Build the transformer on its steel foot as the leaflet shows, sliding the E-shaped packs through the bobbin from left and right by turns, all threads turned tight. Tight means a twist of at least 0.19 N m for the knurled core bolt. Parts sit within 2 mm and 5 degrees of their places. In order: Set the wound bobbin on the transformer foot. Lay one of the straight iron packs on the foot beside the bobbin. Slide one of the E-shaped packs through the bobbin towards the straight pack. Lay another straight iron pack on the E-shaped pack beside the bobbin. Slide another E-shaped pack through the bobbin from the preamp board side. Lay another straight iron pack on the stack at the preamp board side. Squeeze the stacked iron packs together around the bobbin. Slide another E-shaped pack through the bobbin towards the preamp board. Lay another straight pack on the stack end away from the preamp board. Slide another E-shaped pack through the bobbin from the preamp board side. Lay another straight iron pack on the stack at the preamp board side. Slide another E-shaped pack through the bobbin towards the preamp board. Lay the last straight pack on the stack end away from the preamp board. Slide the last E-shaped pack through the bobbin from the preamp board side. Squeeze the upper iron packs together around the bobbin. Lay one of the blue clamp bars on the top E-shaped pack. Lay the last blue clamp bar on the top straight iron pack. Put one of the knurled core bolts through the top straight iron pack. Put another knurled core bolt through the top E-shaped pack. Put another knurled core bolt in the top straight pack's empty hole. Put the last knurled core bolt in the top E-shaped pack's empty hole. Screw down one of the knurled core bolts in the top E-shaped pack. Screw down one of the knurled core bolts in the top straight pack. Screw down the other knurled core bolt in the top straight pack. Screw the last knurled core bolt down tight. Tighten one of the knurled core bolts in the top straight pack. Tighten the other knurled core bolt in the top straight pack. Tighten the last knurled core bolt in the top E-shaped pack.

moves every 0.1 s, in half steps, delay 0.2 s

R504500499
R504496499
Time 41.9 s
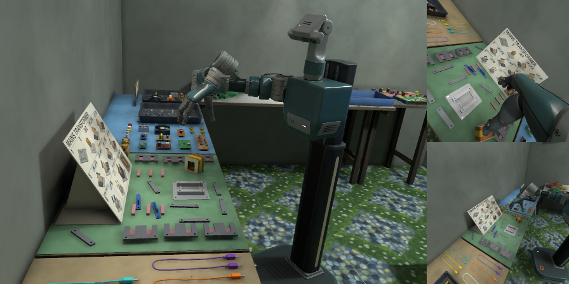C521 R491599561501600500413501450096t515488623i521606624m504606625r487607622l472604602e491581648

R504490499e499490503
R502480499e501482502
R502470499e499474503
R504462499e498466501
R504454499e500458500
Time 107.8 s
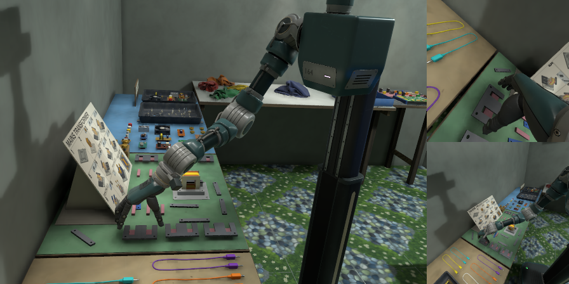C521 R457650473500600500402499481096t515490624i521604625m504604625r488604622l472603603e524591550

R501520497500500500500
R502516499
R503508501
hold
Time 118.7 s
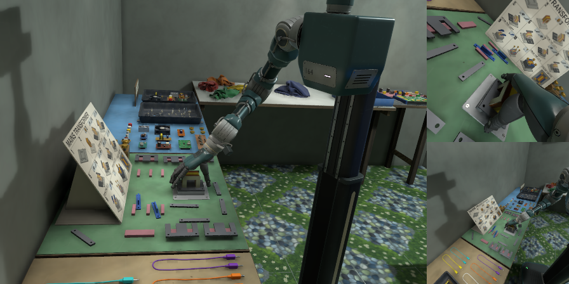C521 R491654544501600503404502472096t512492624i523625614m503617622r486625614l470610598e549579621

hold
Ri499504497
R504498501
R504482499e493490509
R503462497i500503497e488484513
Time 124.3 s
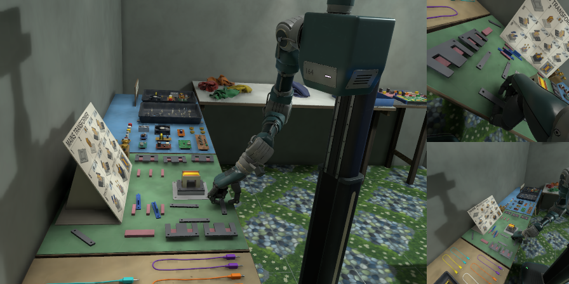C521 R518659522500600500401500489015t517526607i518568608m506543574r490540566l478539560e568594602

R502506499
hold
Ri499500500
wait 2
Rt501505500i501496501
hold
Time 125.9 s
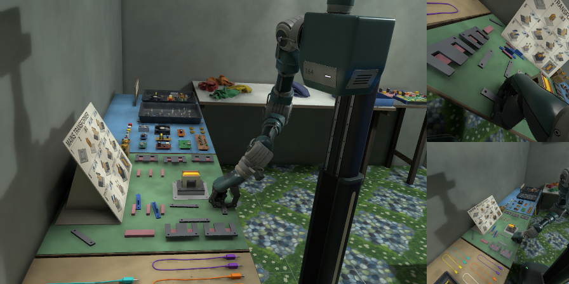C521 R517661521500600500401500489005t518532607i519559608m506543574r490540566l478539560e568595601

Rt500504498i500495498m500500497r500500497l501500497
Ri501495498m500500497r500500497
Rm500500497r500500497l501500498
Rm500500497r500500497l500500498
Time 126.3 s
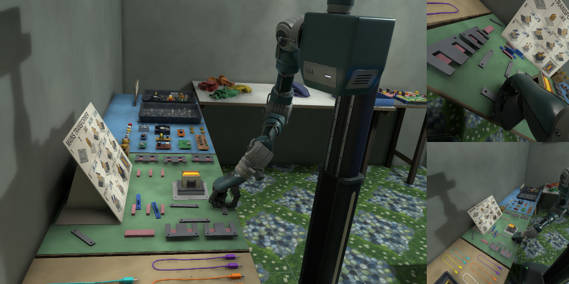C521 R518662521500600500401500489004t518533606i518560607m506543571r490540563l479539557e568595601

R502496499
R502484499m500500497r500501497l500500498
R498466501500496500500e486492516
R493450505500488500500m500500497l500501498e473484531
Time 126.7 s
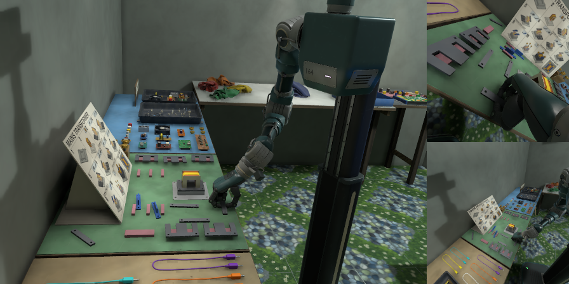C521 R518661521500600500401500489004t518533606i518560608m507544567r490540559l479539554e569595601

R483432512500474500500e454470551
R472414523500458500500m500501498r499501499l500501499e427450573
R462412531500442500500e400424589
R457426535500432500500e385396593
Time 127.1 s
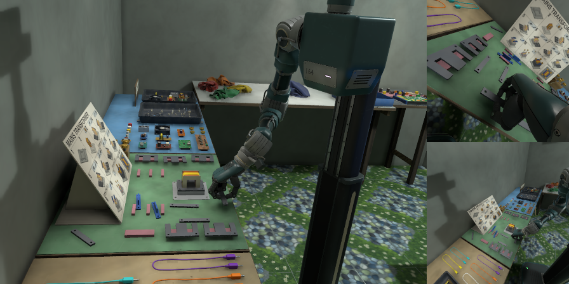C521 R517653522500600500401500483004t518533606i518560608m507544564r490541557l479540552e563591607

R455450535500428500500m500501500r500502499l500501499e383376581
R457472535500426500500e388366562
R457488535500428500500
R457496535500432500500
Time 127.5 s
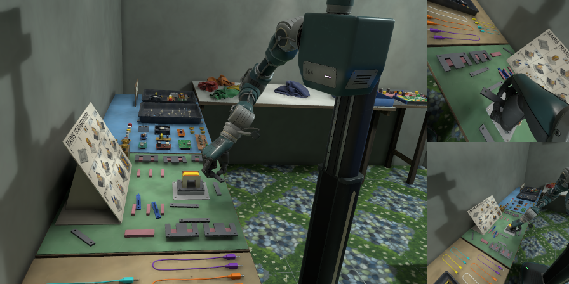C521 R507636530500600500423500437004t518533606i518560608m507545563r490542556l478541551e541571626

R460498531499440498500
R465498527497450499500
R470498524498458501500
R474500522501462502500
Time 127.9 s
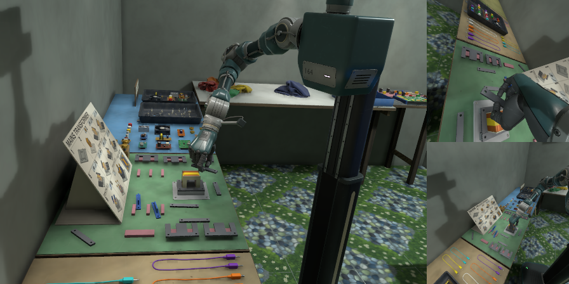C521 R499635538501600501463501407005t518533606i518560608m507545563r490543556l478541551e523548631

R476502522501462502500
R476504522500460500500
R477504519500458500500
R485512512500468500500
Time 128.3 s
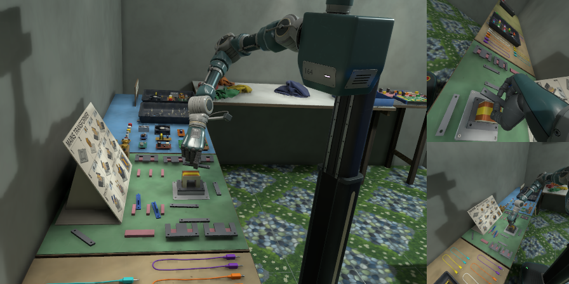C521 R492635543500600500492500400005t518533606i518560608m507545563r490543556l478541551e516541630

R495524504500484500500
R501522502500494500500
hold
hold
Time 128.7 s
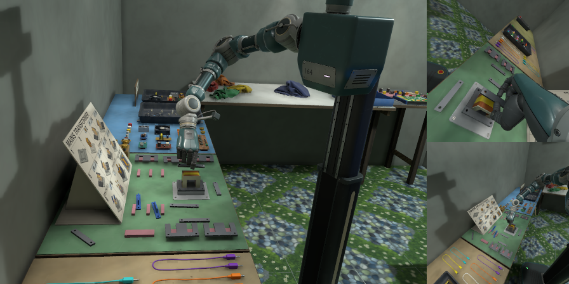C521 R488638546500600500514500401005t518533606i518560608m507545563r490543556l478541551e515543627

hold
hold
R504508499
R504516501
R505518502
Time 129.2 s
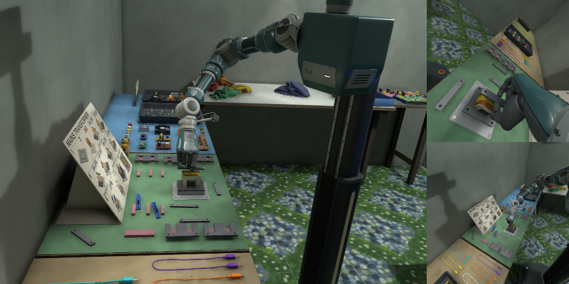C521 R488639547501600500515500401005t518533606i518560608m507545563r490543556l478541551e515544627

R504514501
R504508499500500500500
R504502499
hold
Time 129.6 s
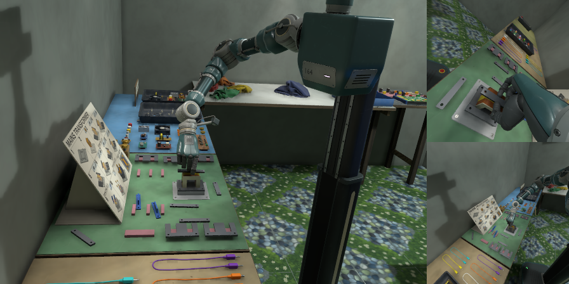C521 R489643547501600500515500401005t518533606i518560608m507545563r490543556l478541551e515546626

hold
Rt500502500i500497499
Rt501500500i500499500
Rt500499500i500501500
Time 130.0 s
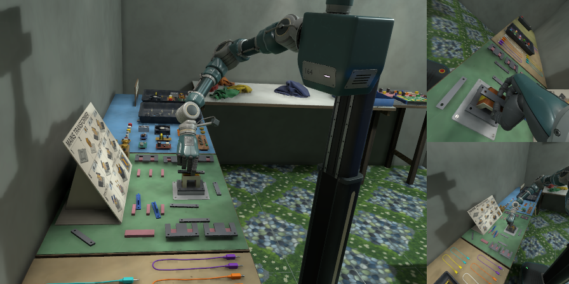C521 R489644547501600500515500401005t518533606i518560608m507545563r490543556l478541551e515547626

Rt500498500i500502500
Rt500497501i500503500
Rt500497500i500503500
Rt499496500i499505500m500499505r500498503l500499504
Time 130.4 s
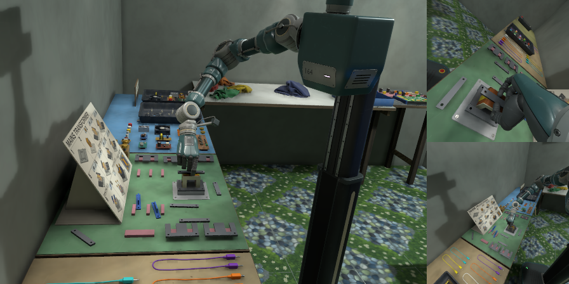C521 R489644547501600500515500401007t518531606i518561608m507545563r490543556l478541551e515547626

Rm500499506r500497504l500499503
Rm500500506r500499505l501498505
Rm500500506r500499503l501500503
Rm500499505l500500503
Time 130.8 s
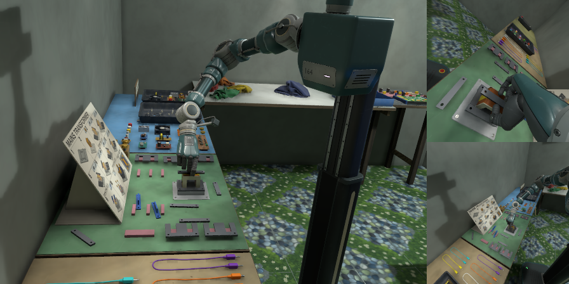C521 R489644547501600500515500401013t517527607i517566608m507544568r490541559l478540554e515547626

Rr500500502l500500503
Rr500500502l500500502
Rr500500502
Rm500500501r500500502l501500501
R504490499500502500500t500495500i500505499r500500502
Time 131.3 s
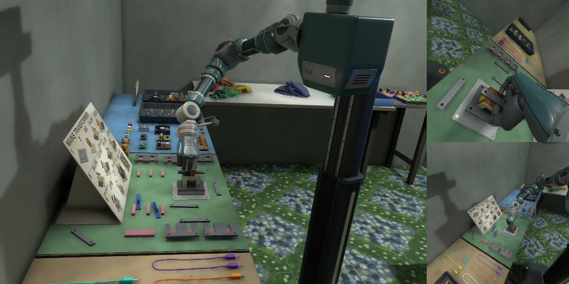C521 R489644547501600500515500401013t517527607i517567608m507543574r490540563l478540558e515547626

R504474499501506502500t499490501i499511499r500500502
R503470497505514507500t497487507i498515507l500499501
R505478496508524510500t498485513i498517516
R504488494510532511500t499484515i499514516
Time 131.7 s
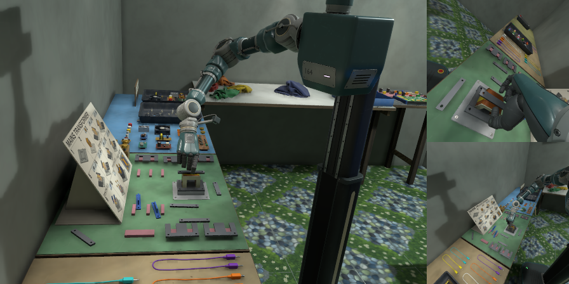C521 R489640547500600501512501401024t516519608i517575608m507543574r490540566l479540559e515545627

R506492494509534512500t503481510i500516508
R508494493509534512500t502484504i500514501
R508494493511536513500t501489500i501511499
R506494494512540515500t498493499
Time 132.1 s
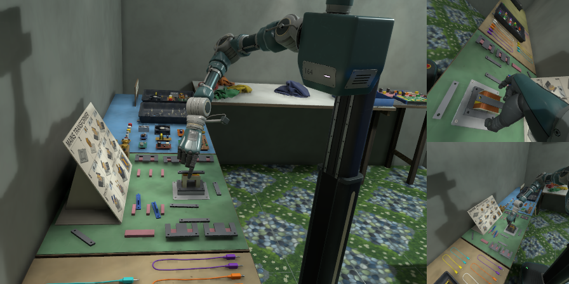C521 R489638547492599509489508401058t516497624i515598625m507543574r490540566l478539560e516541629

R502494495512542517500
R502496493513544519500
R502496493513546519500
R502496493513546519500
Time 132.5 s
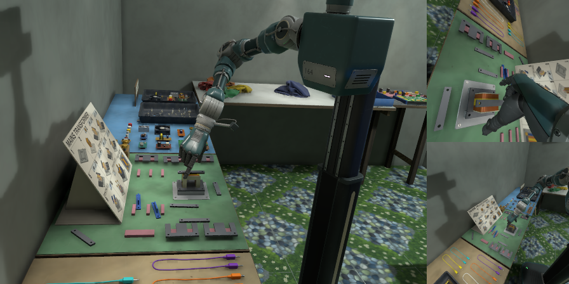C521 R489637546486597521459514410071t515488623i516605624m507543574r490540566l478539560e520547629

R502496493513548519500
R502498493515548518500
R502498493515548518500
R502498493515548518500
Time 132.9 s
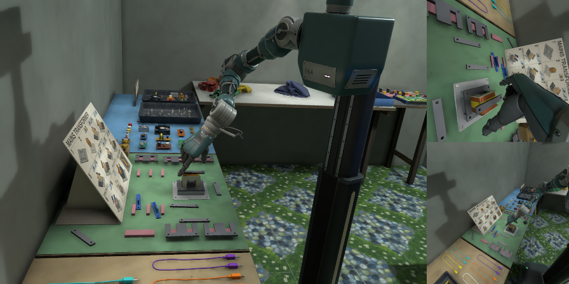C521 R489636545484592536429514431071t515488623i516605624m507543574r490540566l478539560e523560624

R504498492515548518500
R502498493515544518500
R502498495514534514500
R503498497510524509500
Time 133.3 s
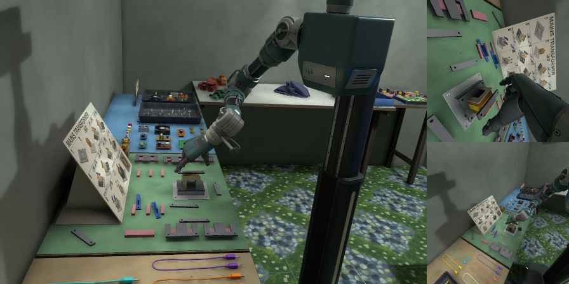C521 R489635544487585550408509462071t515488623i516605624m507543574r490540566l478539560e527576613

hold
hold
R502500499500500500500
hold
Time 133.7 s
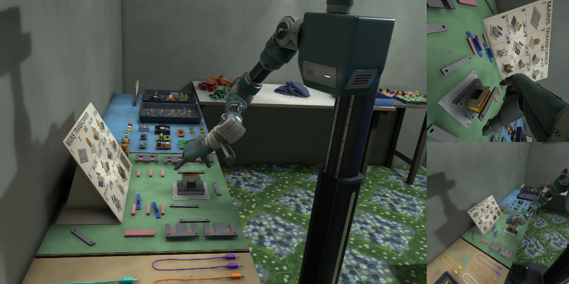C521 R489635544490582557403505476071t515488623i516605624m507543574r490540566l478539560e529583604

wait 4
Rm500500501
Ri502500500m499502513
Ri505500500m498512534
Ri507501500m499542546
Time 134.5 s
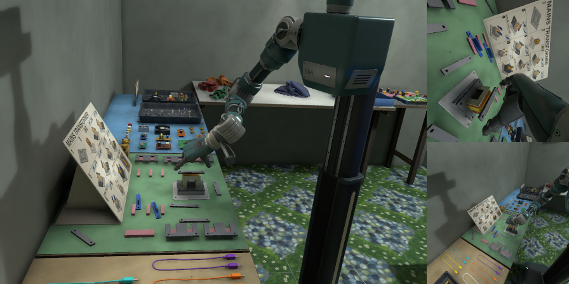C521 R489635544491582557403505476072t515488623i516605624m507543575r490540566l478539560e529583604

Rm501554534
Rm502547514
Rm501526501
hold
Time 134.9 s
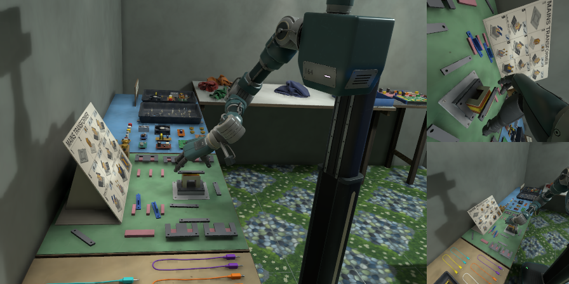C521 R489635544491582557403505476095t515488623i523606624m506590625r490540566l478539560e529583604

hold
R503510501m500501500
R501526504500502500500
R503532503502504499500
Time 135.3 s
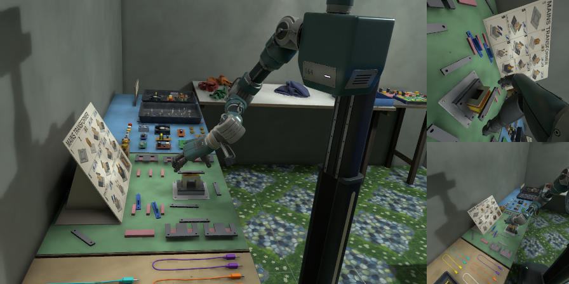C521 R489635544490582556403505476096t515488623i523606624m506606625r490540566l478539560e529583604

R503528501
R502518499500500500500
hold
R504500501
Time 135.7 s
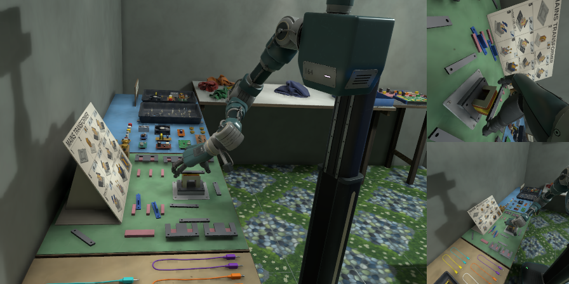C521 R489642545492581558403506478096t515488623i523606624m506607625r490540566l478539560e530585603

hold
Rt500501500i501498501m500499500
Rt500506501i501490501m500493500
Ri500491501m500494500
